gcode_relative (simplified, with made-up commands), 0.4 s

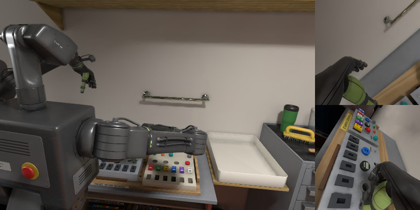R 452 -109 71, 0 -1 -100, 24 97 -1, 16, tips 17 26 107, 17 70 108, 6 44 74, -10 40 65, -21 39 59. L 528 148 427, 0 0 -100, -100 0 0, 96, tips 15 12 123, 21 -106 124, 4 -106 125, -13 -107 122, -28 -104 102. Base. Camera -393 -434 681, 93 20 -31, 22 -98 3

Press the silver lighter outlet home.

T1 G91 G1 X-0.1 Y0.3 Z-3.7 A0.0 B0.0 C0.0 S13.2
T1 M100 (thumb) -0.1 -1.9 0.1
T1 M100 (index) -0.3 -3.8 0.0
